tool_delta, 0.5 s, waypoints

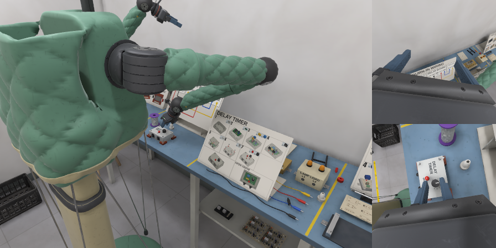R -137 740 1316, -44 81 39, 67 0 74, 29. L -52 184 1527, 83 51 25, 23 9 -97, 110. Base. Camera 840, 0 49 87, 100 1 0

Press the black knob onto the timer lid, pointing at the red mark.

R530499395500500500531 L500501500500500500500 B500500500
